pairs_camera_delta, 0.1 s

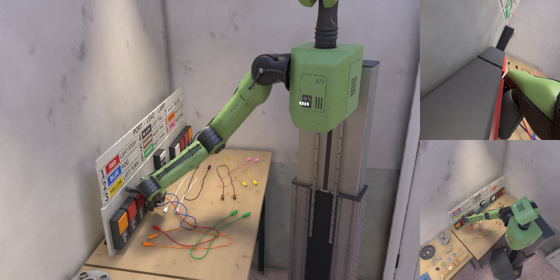R -228 271 1537, -13 82 56, 23 -53 82, 1, tips 16 35 106, 18 57 109, 6 45 63, -10 43 56. Base. Camera 877, -4 -92 -39

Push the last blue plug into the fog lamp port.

position x=-7 y=-3 z=-1 rotation rx=-0.2 ry=-0.2 rz=+0.5 grip=-1 thumb thumb_x=+6 thumb_y=+21 thumb_z=-14 index index_x=+4 index_y=-20 index_z=-15 middle middle_x=+0 middle_y=+0 middle_z=+0 ring ring_x=+0 ring_y=+0 ring_z=+0 | base forward=+0 left=+0 turn_left=+0.0
